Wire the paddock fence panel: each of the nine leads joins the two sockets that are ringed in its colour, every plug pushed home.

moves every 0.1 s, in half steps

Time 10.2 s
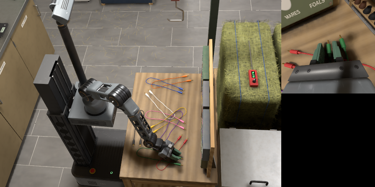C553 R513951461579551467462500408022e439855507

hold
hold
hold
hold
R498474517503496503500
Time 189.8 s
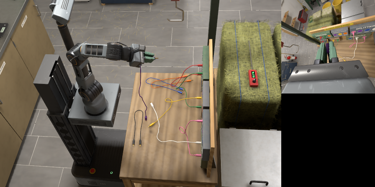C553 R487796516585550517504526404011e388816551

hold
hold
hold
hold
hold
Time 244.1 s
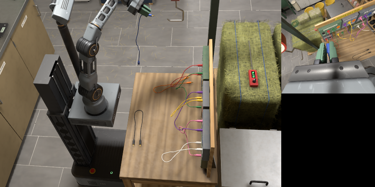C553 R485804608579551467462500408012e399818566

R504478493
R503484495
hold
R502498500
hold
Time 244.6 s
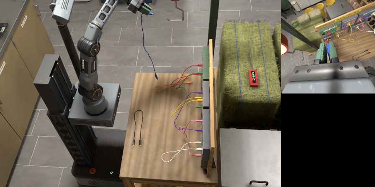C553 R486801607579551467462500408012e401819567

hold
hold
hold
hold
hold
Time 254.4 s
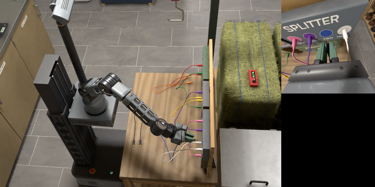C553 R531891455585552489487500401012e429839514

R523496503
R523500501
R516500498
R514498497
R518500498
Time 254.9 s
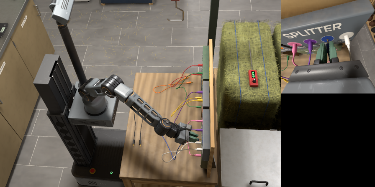C553 R537890455585552489487500401012e432842514

R522500499
R526500496
R530500497
R532500497499500496500
R528500498
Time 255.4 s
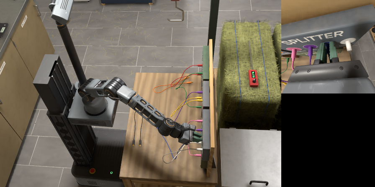C553 R541890455585552490488500401012e436846512

hold
R510498498500500498500
R498498500
R496498501
R496498501
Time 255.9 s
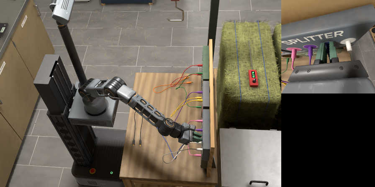C553 R541890455585552489487500401012e435845513

R496498501500500500500
R496498499
hold
R496498501500500500520
hold
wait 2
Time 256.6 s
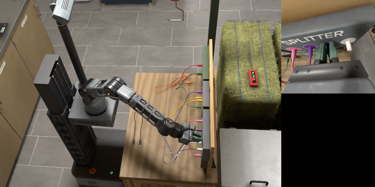C553 R541890455585552489487500401016e435845513

hold
hold
hold
hold
R497498503500498500500
R475488508500492502500
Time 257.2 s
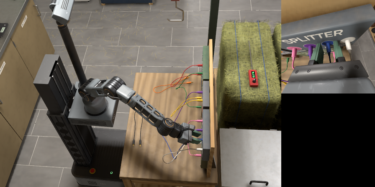C553 R540890455585552490488500401032e434844513

R450478516500484502500
R427476529500468502500
R417486542500454502500
R417494548500444500500
R416500552500440498500
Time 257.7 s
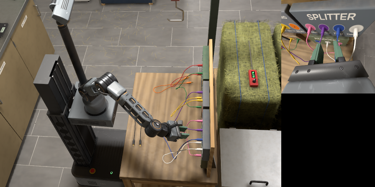C553 R522886464583553517520500402032e424836514

R412508553500440498500
R409518552500440498500
R408532554501440498500
R413544557502440500500
R424558563502440500500
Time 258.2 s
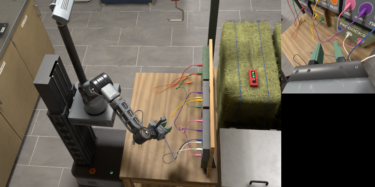C553 R498892479564552557567498426032e419834512

R435572566504442499500
R454580568504442499500
R470584566503442497500
R482586557501442498500
R490582545501440498500
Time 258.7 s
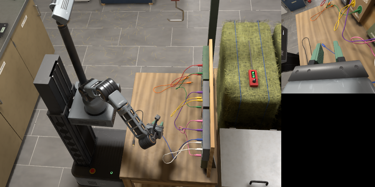C553 R487913496526549583596497471032e427843507

R497574531500442498500
R501574522498442500500
R503570514497444503500
R502566510497448503500
R497558515497462503500
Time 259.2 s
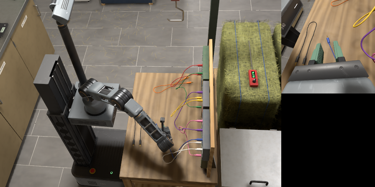C553 R488933501480551584597498524032e443862505

R494546520497476503500
R493528516498486500500
R498512509500494500500
R499504502
hold
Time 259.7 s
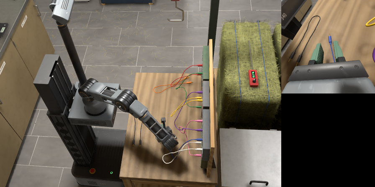C553 R487940505469551580593500536032e447867507

hold
hold
R493512524500502500500
R487528548
R482538557500502500500
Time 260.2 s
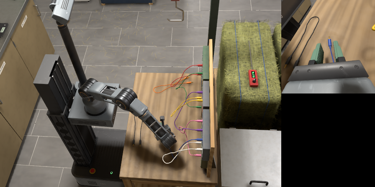C553 R485944511470551581594500535032e447865509

R485540553500504500500
R489536533
R495530513500500500468
R499520502500500500500
R500512500
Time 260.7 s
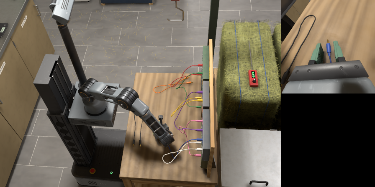C553 R483952517471551581594500533032e448866510

hold
R500502500
hold
hold
hold
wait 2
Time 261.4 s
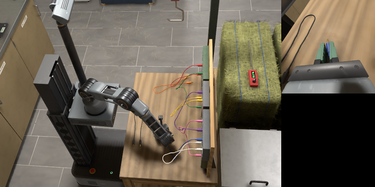C553 R483952517472551581594500533011e449866510

R504476501500510500500
R510452500500524498500
R516446498500540498500
R522454497500552498500
R525462492500556498500
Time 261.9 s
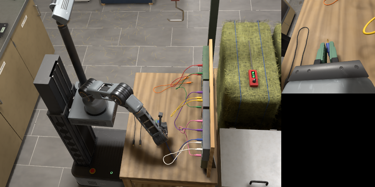C553 R487941517500552586600498501011e442856510

R524468490500558498500
R528468487501560498500
R529466485501560498500
R530464487500558498500
R528462487500558498500
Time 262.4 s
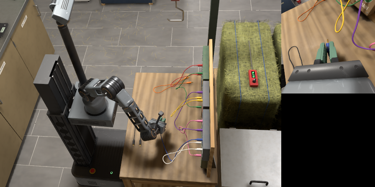C553 R495932513546551573586497448011e432843512

R526462488500558498500
R525464486500560500500
R525468486500558500500
R525468484500558500500
R525466482500560500500
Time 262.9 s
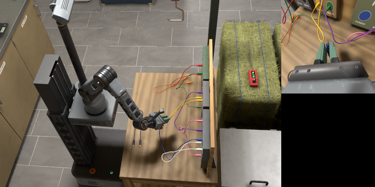C553 R501922509578550538546497411011e424831522

R524464480498560499500
R524464478500560498500
R526466478502558500500
R540480476504554501500
R556498477507546503500
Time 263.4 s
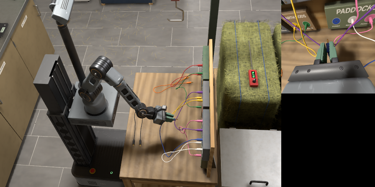C553 R510915504586550495495498400011e419825533

R576526474505526503500
R587544470502510501500
R584556464
R574558464
R561546470
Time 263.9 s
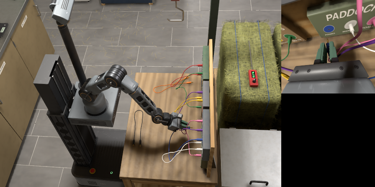C553 R530927495585552489487500401011e436838527

R546530479
R530516487
R515506494
R505502497
hold
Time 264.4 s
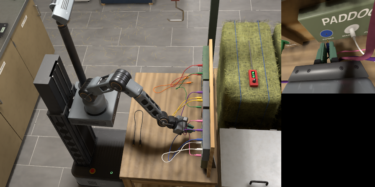C553 R536930493585551489487500401011e442844525

hold
hold
hold
hold
hold
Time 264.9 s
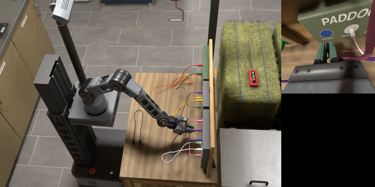C553 R536930493585551489487500401011e442844524

R510500500
R521500501500502500500
R523502501
R516500500
R516498498
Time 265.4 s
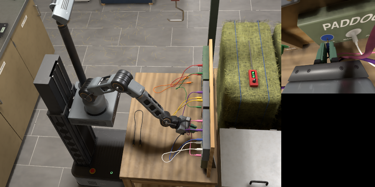C553 R540930492585551488486500401011e444846525

R518500498
R522500497
R526500496
R532500495500500500500
R534498494500500500500
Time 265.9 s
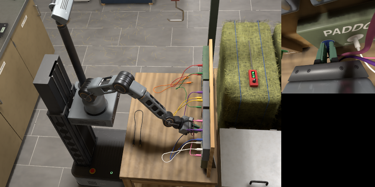C553 R545931492586549487486500401012e446849524

R530498495
R521498495
R510498498
R500498498503498503500
R498498499
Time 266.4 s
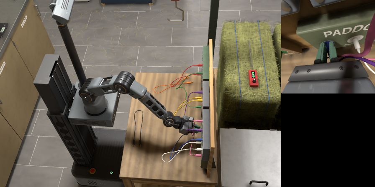C553 R545931492586549487486499401011e446849525

hold
R498498499501500506500
hold
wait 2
R498498499503500505523
hold
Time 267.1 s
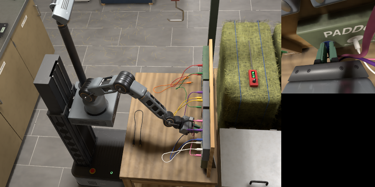C553 R545931492586549487485499401011e446849525

hold
hold
hold
R503502503
hold
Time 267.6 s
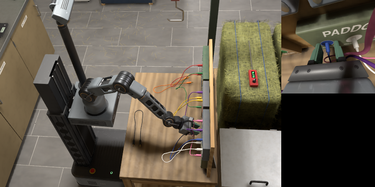C553 R545930491586550487485499401034e446849525

hold
R496496501
R476484503
R450470507503500505500
R428456519504500507500
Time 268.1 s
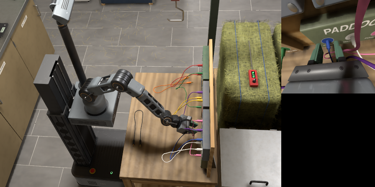C553 R540927492585551487485500401034e442844526

R418448527
R415448534
R412450539502502501500
R409454542
R411458549500498502500
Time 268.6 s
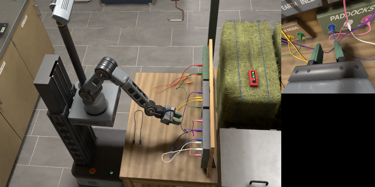C553 R517914502584553487484501401034e423826534

R420470564500492502500
R433480581500488500500
R446488595500484500500
R458492602500480500500
R472496609502476500500
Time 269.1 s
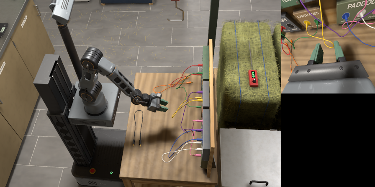C553 R500908524585553497495501400034e406818545

R485498614502474500500
R496502616500470500500
R500506617500470498500
R503508618500470498500
R505510618500468500500
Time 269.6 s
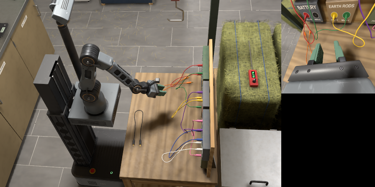C553 R499909555583552518521501402034e404818550

R508512613502470500500
R510516613501470498500
R517520611500472498500
R525526609500474498500
R536532604501476498500
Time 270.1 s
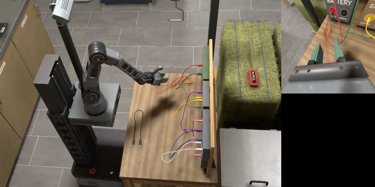C553 R503914584576552539545501411034e415821556

R544540592501480498500
R554554576500486500500
R563566557500492500500
R564574537
R558574521
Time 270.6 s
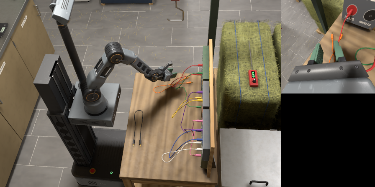C553 R518929602572551547554501416034e436834566

R547562510498502500500
R535548502
R520528499
R512516499
hold
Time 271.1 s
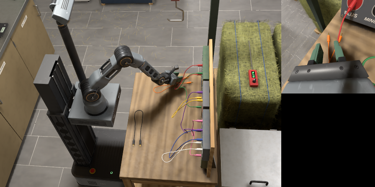C553 R527940604572552546554500416034e445844568

hold
hold
R522514515
R546528530
R553540535
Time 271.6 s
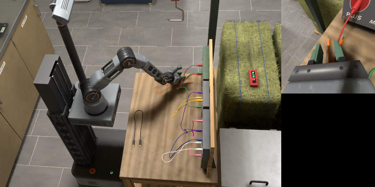C553 R533944608572552546554500416034e449848570

R546540532
R529536520
R512530507500502498466
R502520501
R498514500500500500500
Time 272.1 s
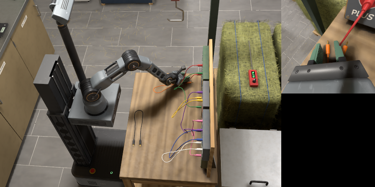C553 R539951611573551545553499415032e454858573

hold
hold
hold
R495512503
hold
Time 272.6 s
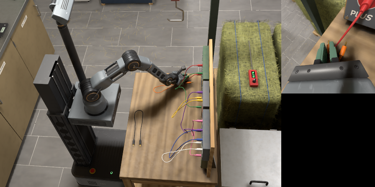C553 R540950611574550545553499415012e454859573

hold
hold
hold
hold
hold
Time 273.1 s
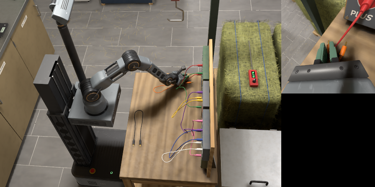C553 R539950611574550545553499415012e454859573

hold
hold
hold
hold
hold
hold
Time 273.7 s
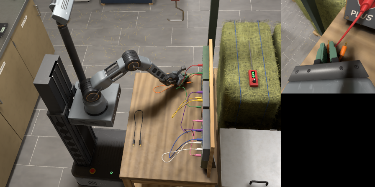C553 R539950611574550545553499415012e454859573

R495494503
R493476504
R486456503
R475448500
R459454501
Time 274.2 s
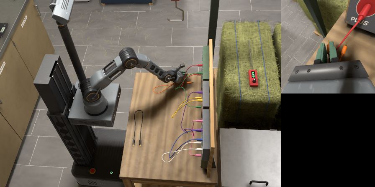C553 R536943612573551546553500415012e450851572

R445472502
R439488502
R443498501
R461502501
R482502500
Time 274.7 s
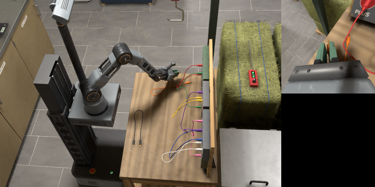C553 R522939612573551546553500415012e443843573

hold
R498500500
hold
hold
hold
